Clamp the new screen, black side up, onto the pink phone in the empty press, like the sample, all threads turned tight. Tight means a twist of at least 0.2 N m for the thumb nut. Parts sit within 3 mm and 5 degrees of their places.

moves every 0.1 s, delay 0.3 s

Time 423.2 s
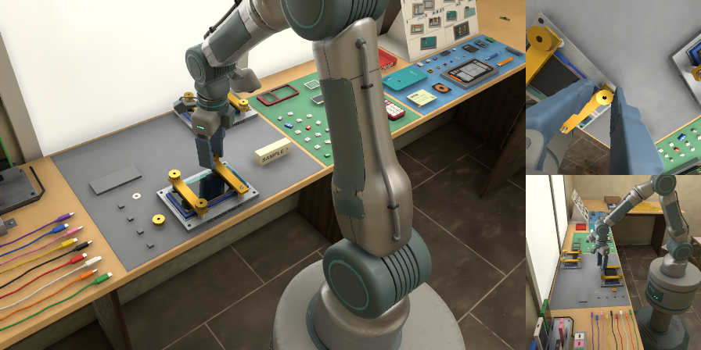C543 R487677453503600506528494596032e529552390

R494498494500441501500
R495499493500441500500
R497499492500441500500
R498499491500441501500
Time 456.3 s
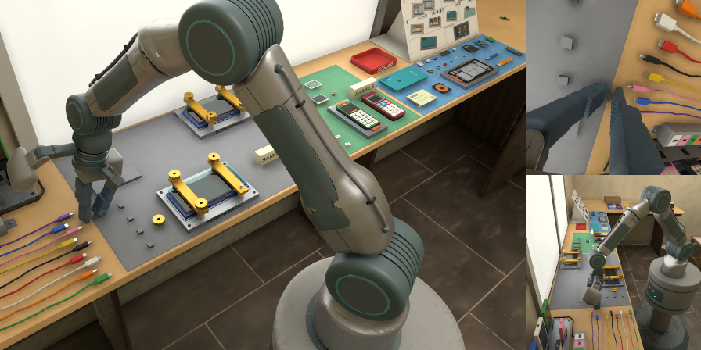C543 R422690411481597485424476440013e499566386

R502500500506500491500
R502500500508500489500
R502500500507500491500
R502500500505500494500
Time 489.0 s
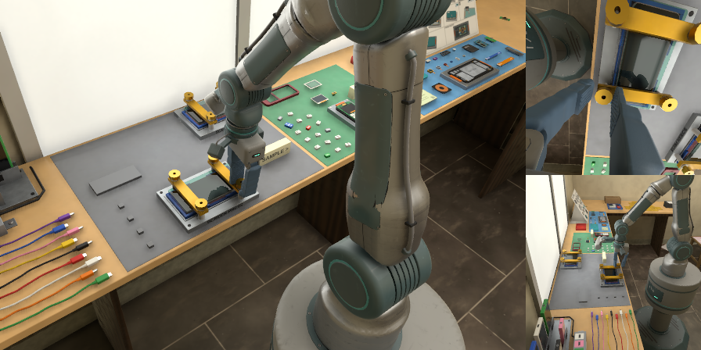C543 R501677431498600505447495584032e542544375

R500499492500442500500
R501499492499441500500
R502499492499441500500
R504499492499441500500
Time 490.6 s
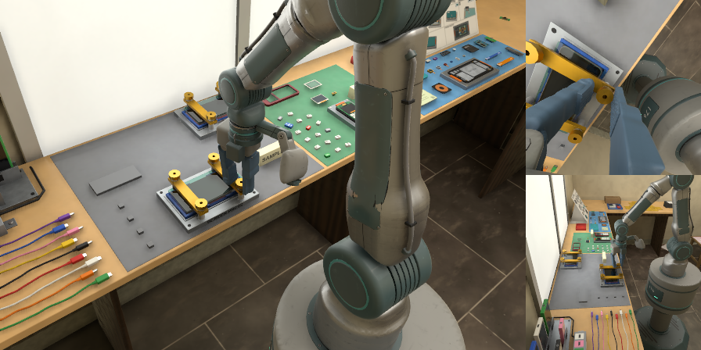C543 R506677426506600497588493453032e542544375

R498499503501476500500
R498499501501492500500
R499498500
hold
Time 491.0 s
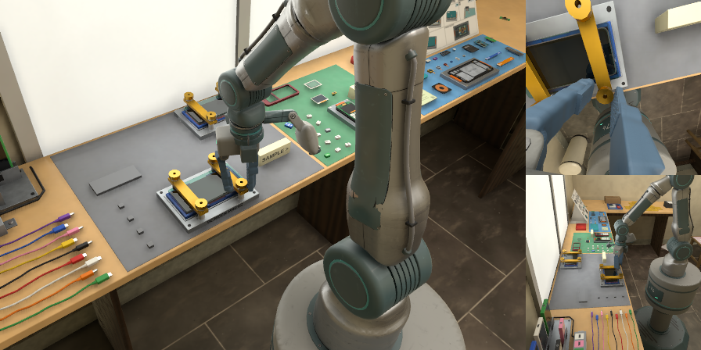C543 R506677429506600501598494521027e542544375

hold
R499498498500518500500
R499498496500536500500
R498498495501549500500
R497498494501556500500
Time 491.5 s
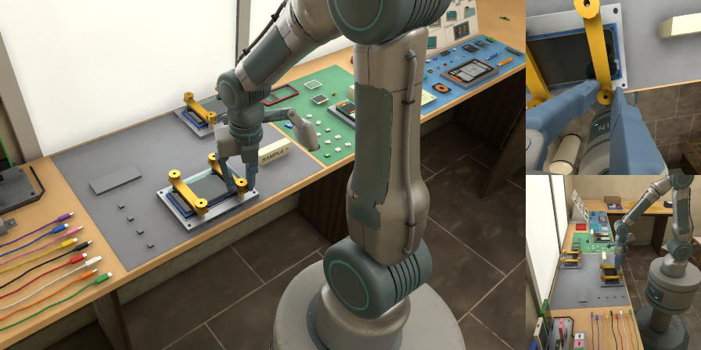C543 R506677429507600501597493524024e541544375

R496498494500560501500
R495498495500560501500
R494498496500560500500
R494498497500560501500
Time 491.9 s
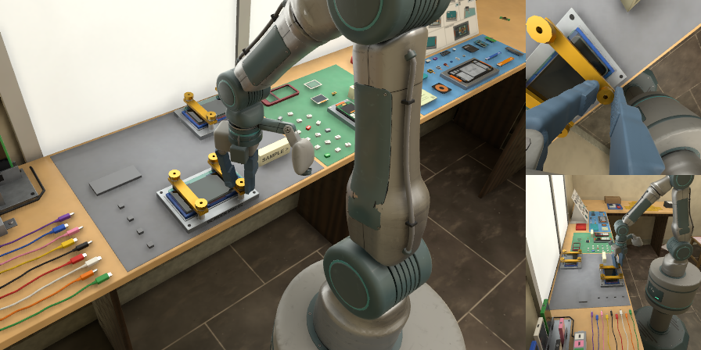C543 R506677427507600499595493469024e541544375

R493498499500560501500
R493498500500560501500
R494498502500560501500
R494498503500560501500
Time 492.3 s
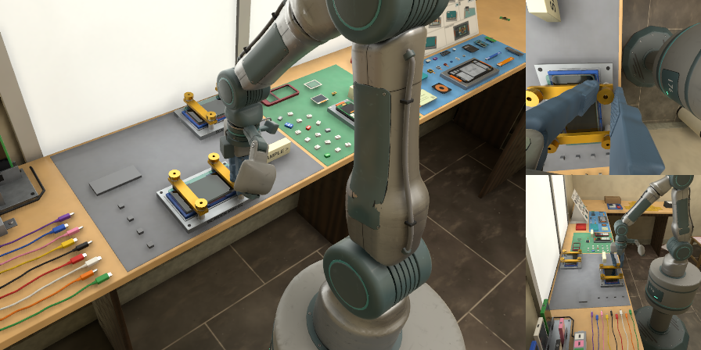C543 R504677425503600494526494404024e541545375

R495498504500559501500
R496498505501559501500
R498498505501559500500
R499498505501559500500
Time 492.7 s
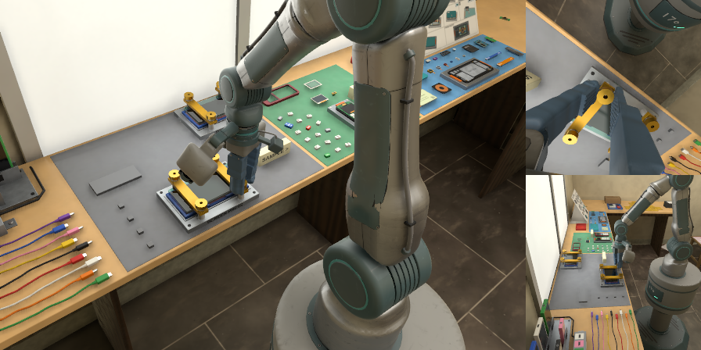C543 R501678426498600495441494420024e541545375

R500498505501559500500
R502498505501558500500
R503498505501558500500
R504498504501559500500
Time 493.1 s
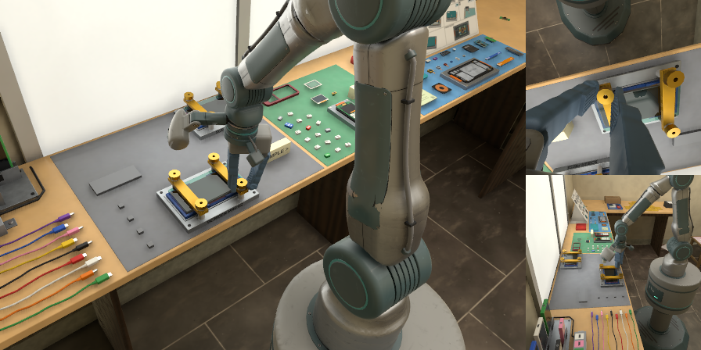C543 R500678428495600499400495496024e542544375

R505498503501559500500
R505498502501559500500
R506498500501559500500
R506498499501557500500
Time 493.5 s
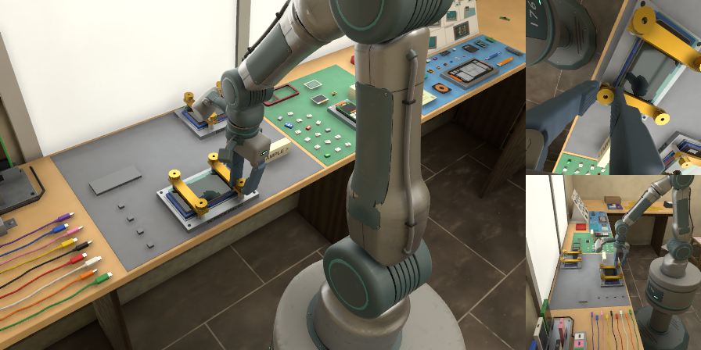C543 R501678430496600503425495567024e542544375

R505498498500551499500
R504498498500542499510
R502498498500525500507
hold
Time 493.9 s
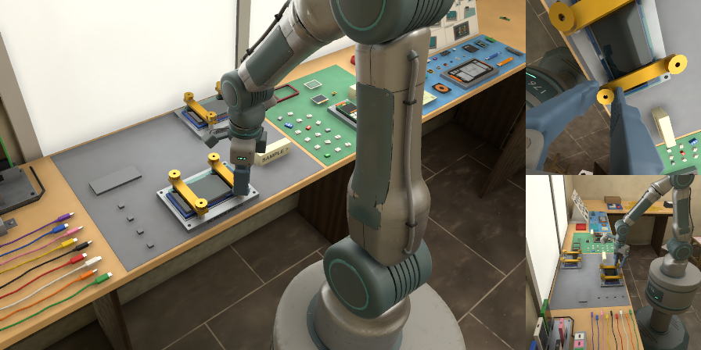C543 R503678431500600506505494600024e542544374

hold
R500499499501497499500
R499499500501482499500
R497499502500466500500
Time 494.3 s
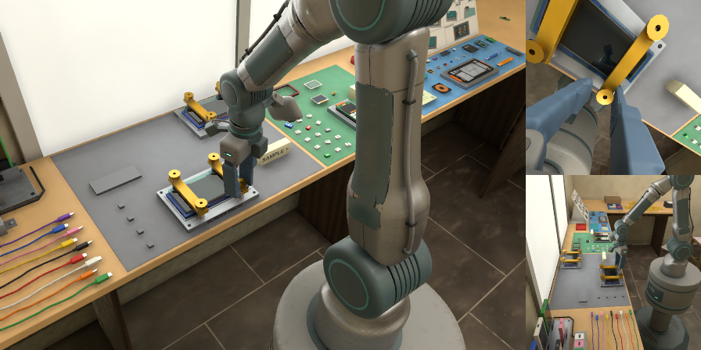C543 R505678431503600505553495585034e542544375

R495499502500453500500
R494499500500445500500
R493499498500441500500
R493498497500441501500
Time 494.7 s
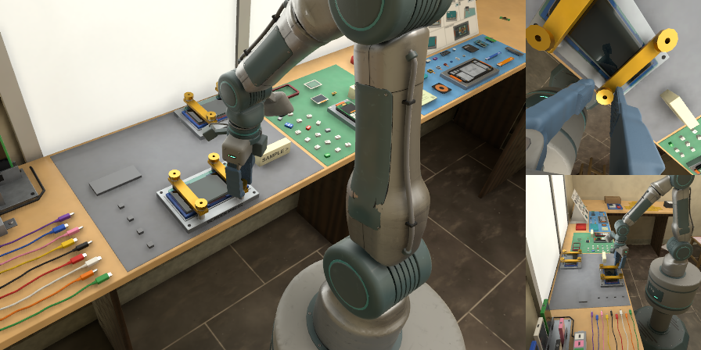C543 R504678432502600506529494595031e542544375

R494498495500441501500
R495499494500441500500
R496499493500441500500
R497499492499441501500
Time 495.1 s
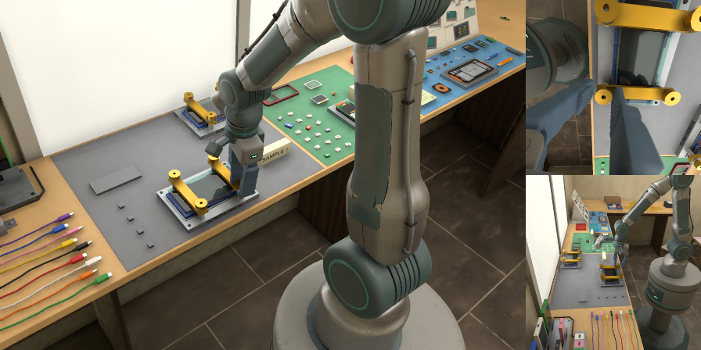C543 R501678432498600505457494590031e542544375

R500499491499441501500
R501499491500441500500
R503499492500441500500
R504499493499442500500
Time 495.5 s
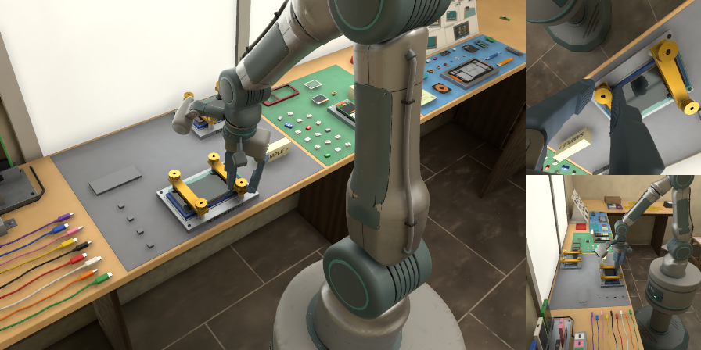C543 R499677429495600501403495523031e542544375

R506499494499442500500
R507499495500441500500
R508499496500441500500
R508499498500441500500
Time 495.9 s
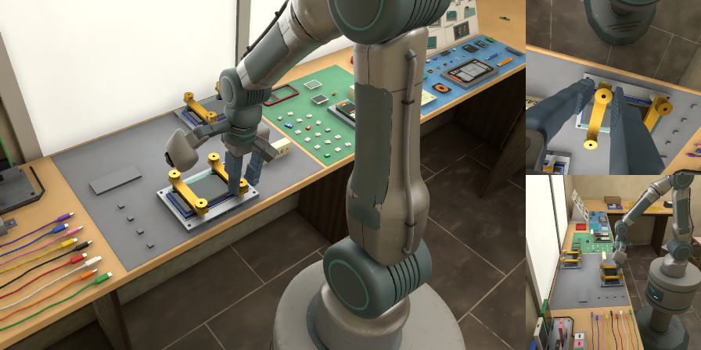C543 R500678426496600496421495439031e542544375

R508499500500441500500
R508499501500441499500
R507499502500442499500
R506499504500442500500
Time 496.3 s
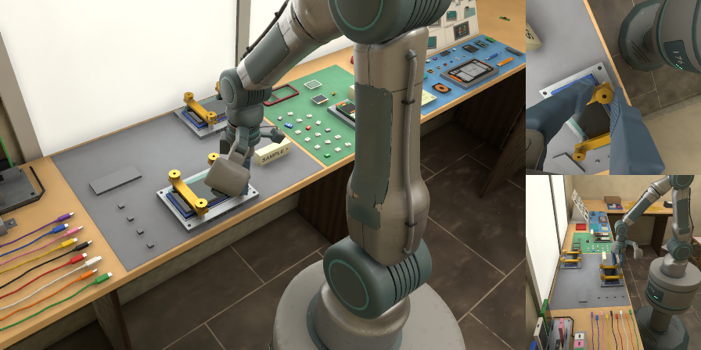C543 R503678424500600494497494400031e542544375

R505499506500441500500
R504498506500442499500
R501498505500449499500
R498499504501459500484
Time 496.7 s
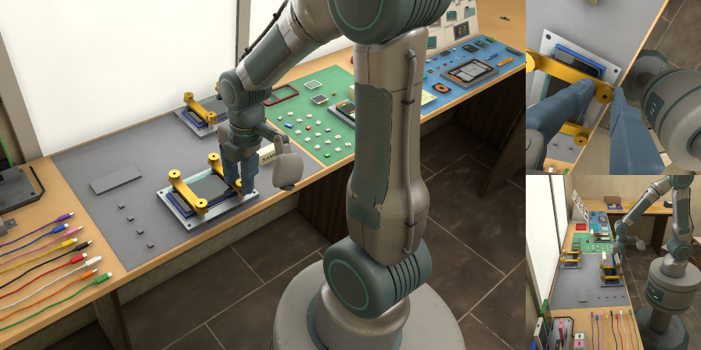C543 R506678426505600496582494443031e542544375

R499499502501476500500
R499499501
R499499500500499500500
hold
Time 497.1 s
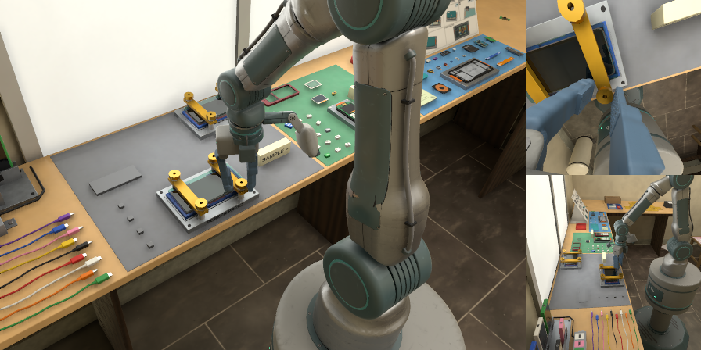C543 R507677428507600500599493509031e541544375

hold
hold
hold
R500499498501518501500
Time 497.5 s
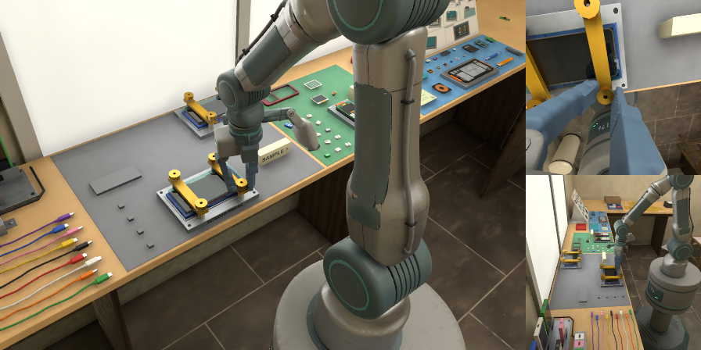C543 R506677429507600501597493524024e541544375

R500499496501537501500
R499499494500549500500
R498499494500556500500
R496499494500560500500
R495499495500560500500
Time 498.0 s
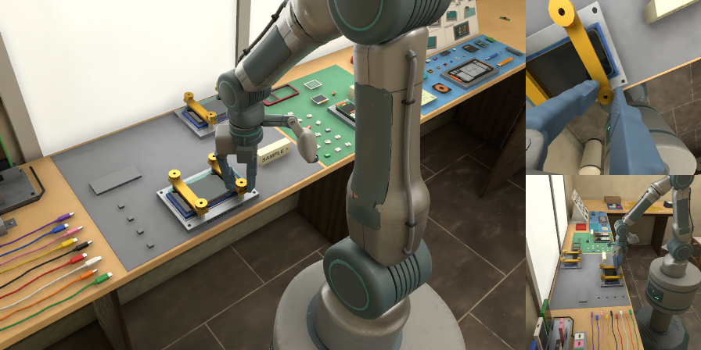C543 R506677428507600500599493489024e541544375

R494499496500560501500
R494499497500560501500
R493499498500560501500
R493499500500560501500
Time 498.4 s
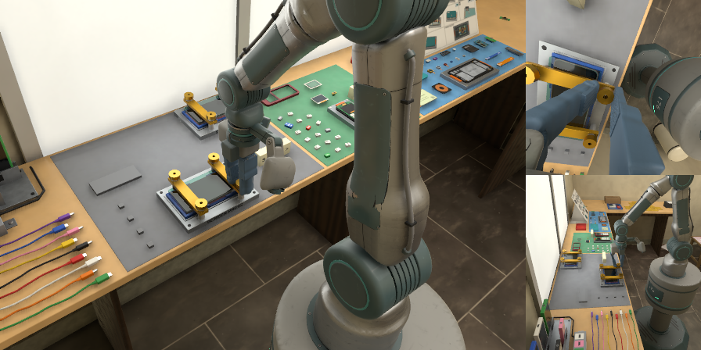C543 R505678426505600496564493424024e541545375

R493499501500559501500
R494499503500558501500
R495499504501559501500
R496499505501559500500
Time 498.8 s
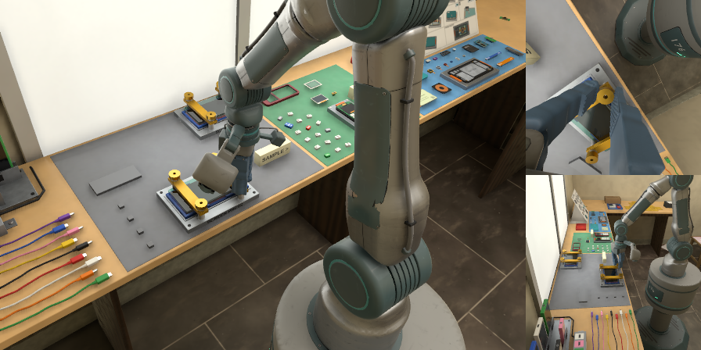C543 R502678425500600494470494405024e541545375

R497499505500559500500
R499499506501559501500
R500498506501559501500
R501498505501558500500
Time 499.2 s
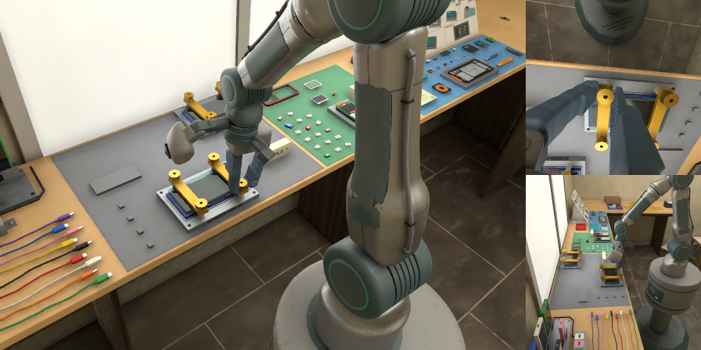C543 R500678427496600497407495463024e541545375

R503498505501558500500
R504498504501559500500
R505498503501559500500
R505498502501559500500
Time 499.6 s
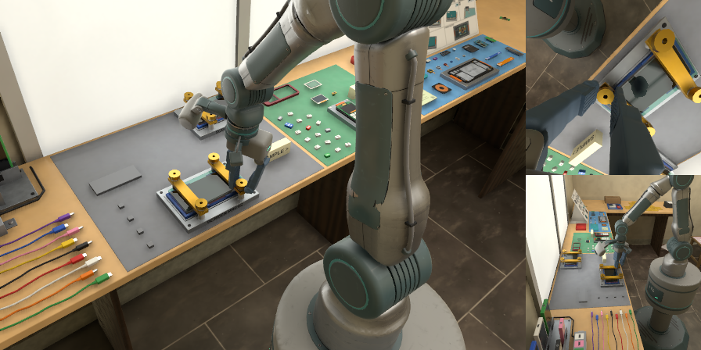C543 R500678430495600502413495548024e542544375

R506498501501559500500
R506498499501558499500
R505498498501552499500
R504498498500542500510
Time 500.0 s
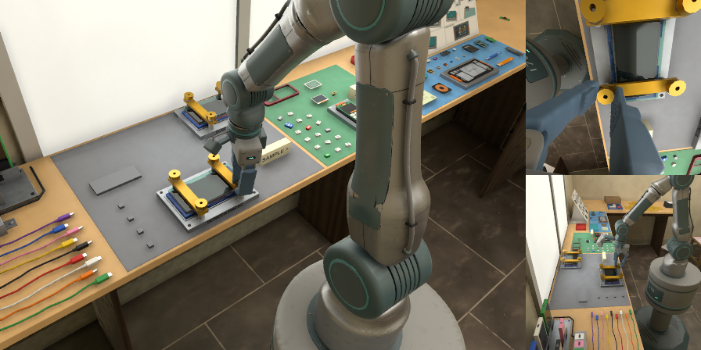C543 R502678431498600505472495596024e542544375

R502498498500524500507
R500498499501508499500
R500499499
R500499499500497500500
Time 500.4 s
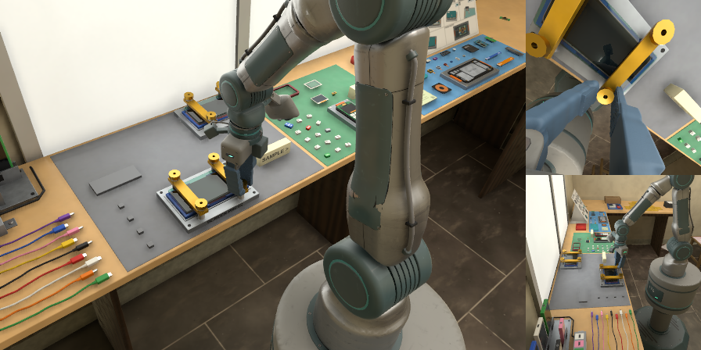C543 R505678431503600505550495586025e542544375

R499499500500482500500
R497499502500466500500
R495499502500453500500
R494499500500445500500
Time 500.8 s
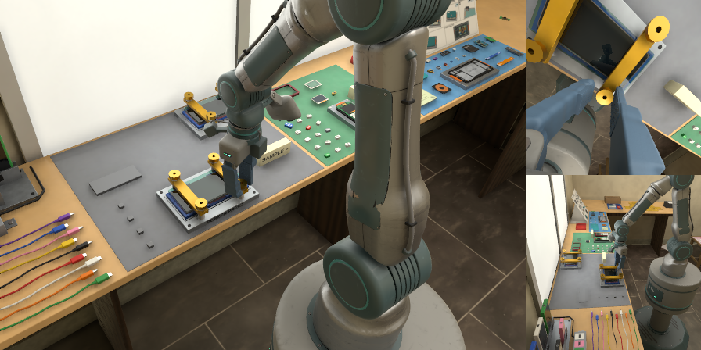C543 R505678431503600505549494587031e542544375

R493498498500441501500
R493498497500441501500
R494499495500441500500
R495499494500441500500
